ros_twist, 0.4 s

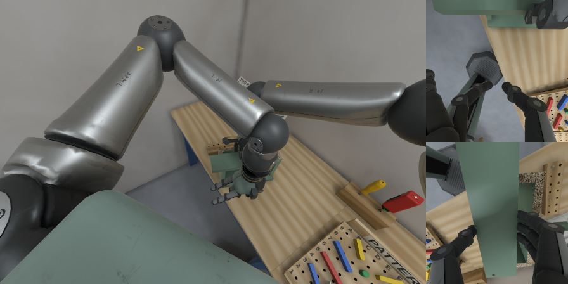R 509 73 231, 0 -1 -100, 83 56 -1, 68, tips 0 -45 145, 23 41 146, 0 41 146, -23 41 146. L 353 27 249, 0 1 -100, 50 -86 -1, 16, tips 0 18 145, 23 -103 129, 0 -16 147, -23 -102 129. Base. Camera 126 34 776, 57 27 -77, 43 -90 0

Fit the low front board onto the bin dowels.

right_twist: {linear: {x: 0.009, y: 0.019, z: 0.009}, angular: {x: 0.03, y: -0.01, z: 0.08}}
right_gripper: {position: 0.054}
right_thumb: {thumb_x: 0.000, thumb_y: 0.000, thumb_z: 0.000}
right_index: {index_x: 0.000, index_y: 0.000, index_z: 0.000}
right_middle: {middle_x: 0.000, middle_y: 0.000, middle_z: 0.000}
right_ring: {ring_x: 0.000, ring_y: 0.000, ring_z: 0.000}
left_twist: {linear: {x: 0.000, y: 0.000, z: 0.000}, angular: {x: 0.00, y: 0.00, z: 0.00}}
left_gripper: {position: 0.016}
left_thumb: {thumb_x: 0.000, thumb_y: 0.000, thumb_z: 0.000}
left_index: {index_x: 0.000, index_y: 0.000, index_z: 0.000}
left_middle: {middle_x: 0.000, middle_y: 0.000, middle_z: 0.000}
left_ring: {ring_x: 0.000, ring_y: 0.000, ring_z: 0.000}
cmd_vel: {linear: {x: 0.000, y: 0.000}, angular: {z: 0.000}}
